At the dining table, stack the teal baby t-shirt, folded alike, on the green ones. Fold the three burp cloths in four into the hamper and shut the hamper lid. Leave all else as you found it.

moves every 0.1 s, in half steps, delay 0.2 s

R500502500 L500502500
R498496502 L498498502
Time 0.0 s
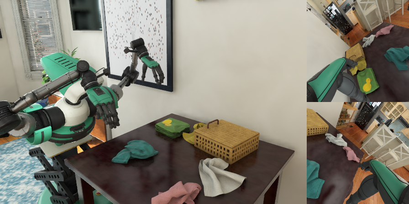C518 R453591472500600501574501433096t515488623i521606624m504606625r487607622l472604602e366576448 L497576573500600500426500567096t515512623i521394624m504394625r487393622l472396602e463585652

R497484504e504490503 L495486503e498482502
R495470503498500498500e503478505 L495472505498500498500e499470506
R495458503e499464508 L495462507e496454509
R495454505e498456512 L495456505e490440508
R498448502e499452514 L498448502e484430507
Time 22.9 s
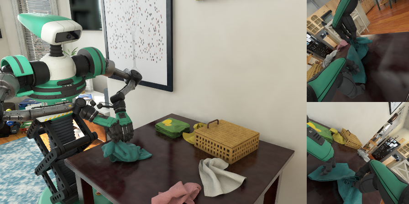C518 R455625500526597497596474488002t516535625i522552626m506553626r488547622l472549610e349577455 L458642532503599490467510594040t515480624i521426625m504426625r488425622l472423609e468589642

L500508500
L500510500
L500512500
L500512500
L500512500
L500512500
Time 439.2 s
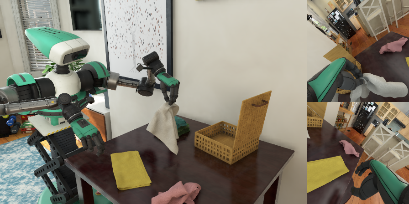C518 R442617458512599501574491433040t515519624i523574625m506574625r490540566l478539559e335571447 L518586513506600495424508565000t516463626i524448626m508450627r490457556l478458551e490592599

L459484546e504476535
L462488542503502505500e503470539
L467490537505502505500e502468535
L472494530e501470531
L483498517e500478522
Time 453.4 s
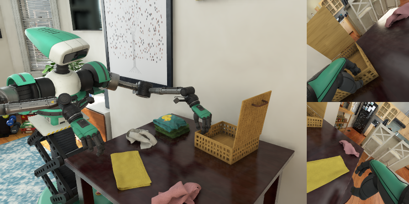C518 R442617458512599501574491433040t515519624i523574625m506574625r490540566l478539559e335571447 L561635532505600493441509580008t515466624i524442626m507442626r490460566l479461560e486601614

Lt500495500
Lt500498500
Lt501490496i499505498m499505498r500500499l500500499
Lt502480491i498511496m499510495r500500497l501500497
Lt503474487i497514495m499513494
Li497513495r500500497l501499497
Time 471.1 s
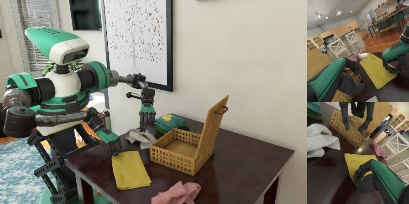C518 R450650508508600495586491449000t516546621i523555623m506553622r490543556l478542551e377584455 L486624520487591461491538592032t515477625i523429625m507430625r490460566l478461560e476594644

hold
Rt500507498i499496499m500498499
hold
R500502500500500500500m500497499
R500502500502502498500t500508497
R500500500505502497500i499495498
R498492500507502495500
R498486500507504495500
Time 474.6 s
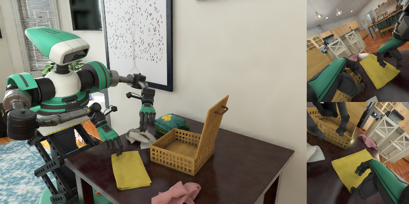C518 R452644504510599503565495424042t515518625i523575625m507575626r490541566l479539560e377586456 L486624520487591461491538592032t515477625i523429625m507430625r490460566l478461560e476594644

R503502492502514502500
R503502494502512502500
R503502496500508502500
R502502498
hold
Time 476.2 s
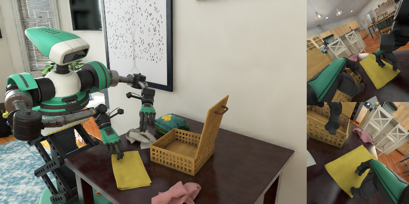C518 R454647501507600503552499415042t515518625i523575625m507575626r490541566l479539560e381588458 L486624520487591461491538592032t515477625i523429625m507430625r490460566l478461560e476594644

hold
R500504500
R500506500
R500508502
R500510502
R500510500
R500510500
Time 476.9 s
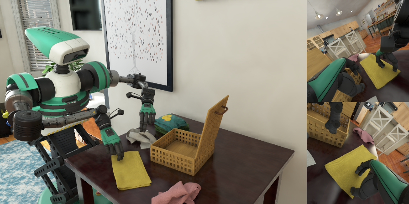C518 R455648501507600503552499415042t515518625i523575625m507575626r490541566l479539560e381589458 L486624520487591461491538592032t515477625i523429625m507430625r490460566l478461560e476594644

R500510500
hold
R500510498t500504499i500499500m500498499
R501510496t501510499i500496500m500495499r500500499l500500499
Rt501517497i500493499m499493498r500500497l501500497
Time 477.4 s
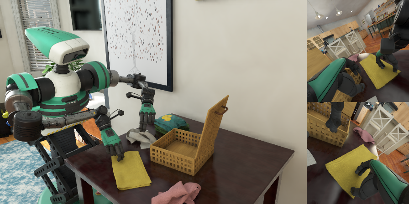C518 R455649501507600503552499415042t515518625i523575625m507575626r490541566l479539560e381589458 L486624520487591461491538592032t515477625i523429625m507430625r490460566l478461560e476594644

R501508494t502518496i499492498m499493498
R501508492t501511498i500495499m500495499r500500497l501501497
R503506494t499492502i501503501m500503502r500500503l500500502
R503506496t499496502i500501501m500501501r500500503
R503508496t500503500i500496500m500497500r500501500l500501500
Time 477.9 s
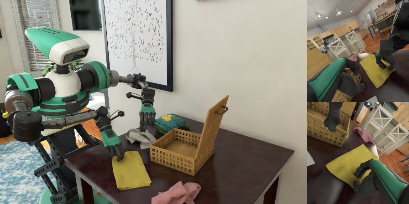C518 R455650500507600503552499415015t516536621i523567624m506566623r490541562l479539556e381590458 L486624520487591461491538592032t515477625i523429625m507430625r490460566l478461560e476594644

R501510496t501510497i499492498m500494498r500500497l501500497
R501510494t501511497i499493498m500494498l501500497
R503508494i499495499m500495499r500500497l500500498
Ri500497500r500500497l500500498
R501506496t500503499i500498500l500500498
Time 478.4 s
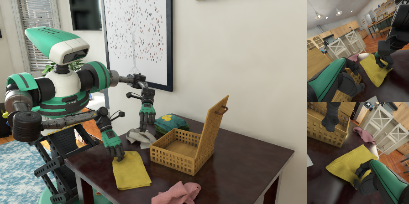C518 R456650499507600503552499415005t517541620i523561623m506562622r490540562l479539556e381590458 L486624520487591461491538592032t515477625i523429625m507430625r490460566l478461560e476594644

R501508496t500504499i500497500m500498500r500500497l500501498
R503508496m500497500l500501498
R503510494t500505499i500497500r499501498l500501498
R503510494t500506499m500497500
R501510494t500507498i500497499r500501499l500501499
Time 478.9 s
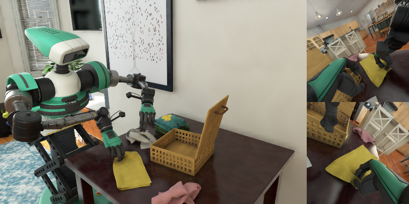C518 R456650499507600502552498415002t517542621i523559623m506559623r491541558l479540553e381590458 L486624520487591461491538592032t515477625i523429625m507430625r490460566l478461560e476594644

R501510494i500496499m500497499r500501499
Rt500508498m500496499
R501508496r500501499
hold
R500510498t500508497i499495499m500496499
Rt500509497
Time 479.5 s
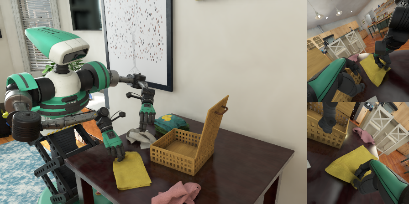C518 R457650498507600503552498415001t517542622i523559624m506558623r490542556l478542551e380589458 L486624520487591461491538592032t515477625i523429625m507430625r490460566l478461560e476594644

hold
Ri499494498m500495498
hold
R500502500
R500502500502498498500
R500498500505498497500
R498488500505496497500
R498482502507496497500t500510496
R498482502507496495500
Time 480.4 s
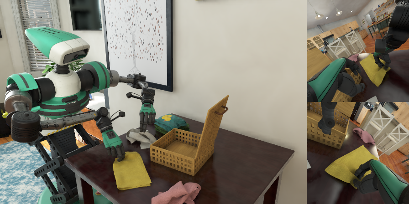C518 R457649498508600504553499415001t517542622i523559625m507558624r490542556l478542551e379589457 L486624520487591461491538592032t515477625i523429625m507430625r490460566l478461560e476594644

R497484504509496496500
R498482502509494494500
R498484502509494494500
R498486502511496494500
R499486504512496492500
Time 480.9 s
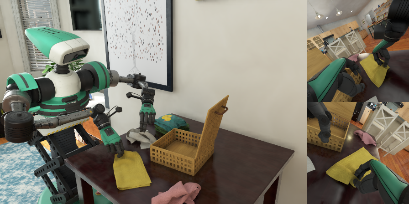C518 R457644498512599512557503418001t517542622i523559625m507558624r490542556l478542551e374588454 L486624520487591461491538592032t515477625i523429625m507430625r490460566l478461560e476594644

R498488502512496492500
R498488502511496494500
R498488502511496494500
R497490504509496494500e479490492
R497492504509496494500
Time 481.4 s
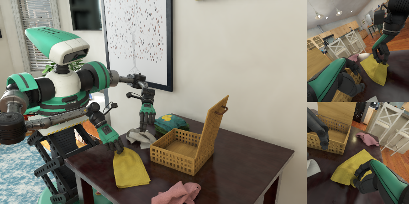C518 R456639499518596522560508420001t517542622i523559625m507558624r490542556l478542551e368588452 L486624520487591461491538592032t515477625i523429625m507430625r490460566l478461560e476594644

R500494502507496493500
R500498502507496495500
hold
hold
hold
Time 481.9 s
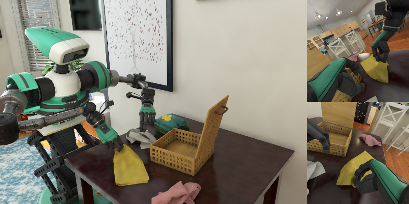C518 R456637500522593531563510423001t517542622i523559625m507558624r490542556l478542551e363588450 L486624520487591461491538592032t515477625i523429625m507430625r490460566l478461560e476594644

hold
R498502500
L498502500
R496504499 L494506501498500500500
R492506497 L487510502
R491508496 L481512503496498499500
R489508496 L476514500496498499500
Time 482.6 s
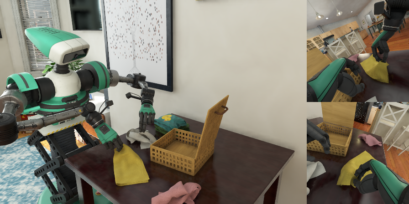C518 R456637500522592531564510424001t517542622i523559625m507558624r490542556l478542551e362588450 L485625520487591460491539592032t515477625i523429625m507430625r490460566l478461560e476594644

R487508496498500500500 L471516501496500499500
R487508494 L471516501494500499500
R487508494 L472516499494498499500
R487508494 L470516497494498499500
R487506494498500500500 L470518497494498499500
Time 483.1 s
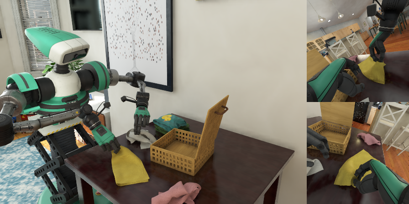C518 R452638498522593530564510423001t517542622i523559625m507558624r490542556l478542551e359588449 L478628520488589456490543590032t515477625i523429625m507430625r490460566l478461560e474592646

R489506494 L470516497
R489506496 L472514497496500497500
R489506496498500500500 L472514495496498497500
R489506494 L473516493496498499500
R489506494 L471516493496498499500
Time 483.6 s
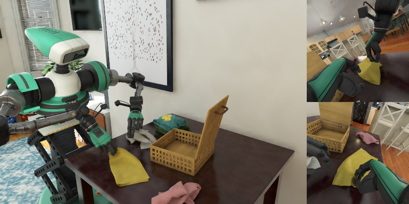C518 R449640497523593529564509423001t517542622i523559625m507558624r490542556l478542551e355589449 L470632519491587452490547588032t515477625i523429625m507430625r490460566l478461560e473594647

R491506496 L471514493496498499500
R491506496498500502500 L471514493496498497500
R491506494 L473514491496500497500
R493504495 L479512492496500499500
R494504497 L483508493
